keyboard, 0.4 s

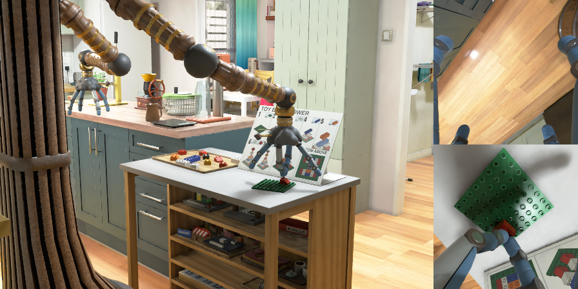R 253 474 1912, 0 100 0, 47 0 88, 0, tips 0 -8 178, 134 0 167, 0 8 179, -134 0 167. L -684 341 2752, 0 100 0, 64 0 -77, 195, tips 0 110 179, 110 0 179, 0 -110 179, -110 0 179. Base. Camera 529, 0 19 98, 100 0 0

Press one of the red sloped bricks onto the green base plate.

R> a1 f10
